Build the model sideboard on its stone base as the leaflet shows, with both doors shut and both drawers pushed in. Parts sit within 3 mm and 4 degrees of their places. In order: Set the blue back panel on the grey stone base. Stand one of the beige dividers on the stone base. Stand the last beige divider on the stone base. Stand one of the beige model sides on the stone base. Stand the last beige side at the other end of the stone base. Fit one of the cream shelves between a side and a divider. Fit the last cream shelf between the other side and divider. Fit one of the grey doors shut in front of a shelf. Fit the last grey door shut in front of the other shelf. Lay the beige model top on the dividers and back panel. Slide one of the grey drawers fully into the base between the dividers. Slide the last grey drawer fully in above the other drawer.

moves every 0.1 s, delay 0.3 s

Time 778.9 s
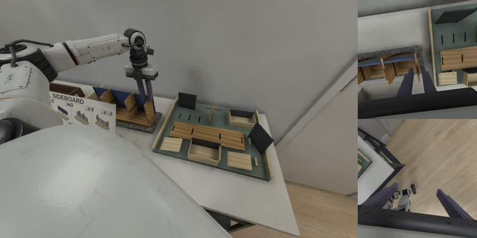C545 R614564212500600500537500407128e607528144 L461597382500600500597500475025e407534330 E543545

L541502502507500498500
L550502502508500498500e523492513
L556502502509501498500e527491514
L559502503509501497500e531491514
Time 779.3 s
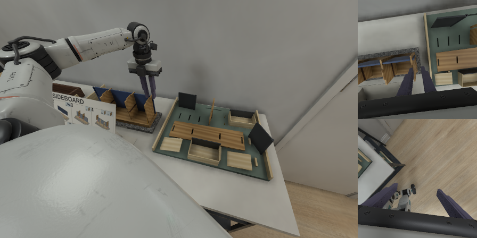C545 R614564212500600500537500407128e607528144 L470595383501600505597500475025e412533333 E543545

L558503502509500497500
L558502503510500497500
L559502503510500497500
L559502502510500497500
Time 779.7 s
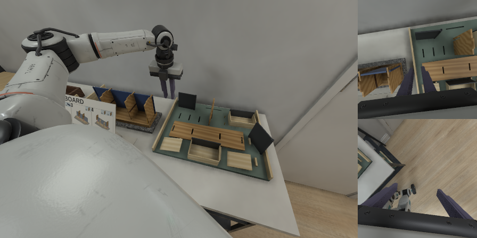C545 R614564212500600500537500407128e607528144 L495596384504598518597500474025e427528340 E543545

L559502502510501497500
L557501503509501497500
L553501502509500497500
L544501502508500497500
